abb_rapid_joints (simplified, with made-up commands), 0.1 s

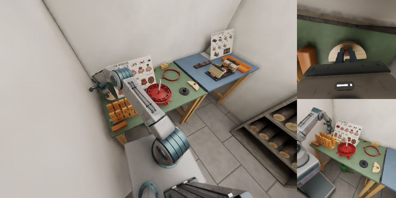R joints -19 67 16 59 -19 53 -75, 672 309 40, 6 2 -100, 93 37 6, 15. Torso joints 561. Base. Camera -6 127 764, 57 -19 -80, -32 -95 0
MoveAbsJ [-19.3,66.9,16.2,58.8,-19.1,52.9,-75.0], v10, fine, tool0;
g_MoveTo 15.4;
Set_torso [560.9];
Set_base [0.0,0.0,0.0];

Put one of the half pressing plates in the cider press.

MoveAbsJ [-18.9,63.0,16.8,60.2,-18.6,55.2,-75.1], v200, fine, tool0;
g_MoveTo 0.0;
